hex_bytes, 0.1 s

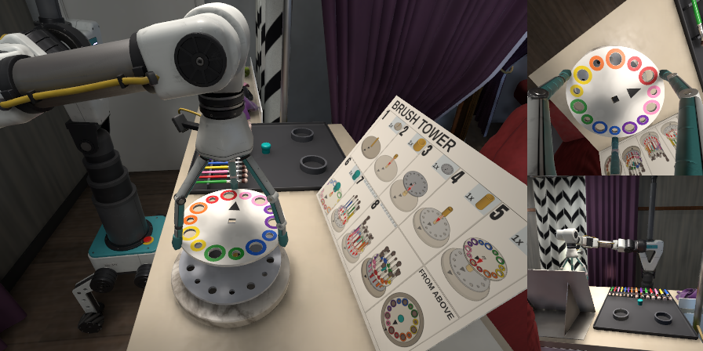R -57 347 374, 0 100 1, 85 0 53, 175, tips 0 -97 198, 84 49 198, -85 49 198. Base. Camera 466, 0 56 83, 100 0 0

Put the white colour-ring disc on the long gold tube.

7FC7F98048097F980A0AF800800800800800800800800800800800800
